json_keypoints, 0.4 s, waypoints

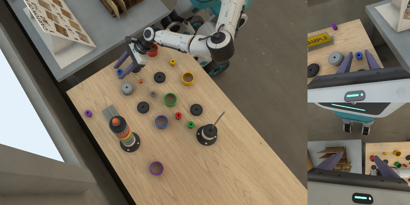R 300 53 297, 0 0 -100, 0 100 0, 128. L 600 251 32, 71 0 -71, 0 -100 0, 50. Base. Camera 632 824 1132, -10 -31 -94, -91 41 -4
{"right": {"points": [300.4, 52.5, 417.3, 300.3, -21.4, 297.3, 300.3, 126.6, 297.3]}, "left": {"points": [515.2, 251.1, 116.9, 600.2, 216.4, 32.0, 600.2, 286.4, 32.2]}, "base": [0.0, 0.0, 0.000]}

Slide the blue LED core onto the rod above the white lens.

{"right": {"points": [300.2, 52.6, 417.5, 300.2, -21.4, 297.5, 300.2, 126.6, 297.6]}, "left": {"points": [516.3, 250.9, 107.1, 601.4, 230.2, 22.4, 601.4, 272.2, 22.5]}, "base": [0.1, 0.0, 0.000]}
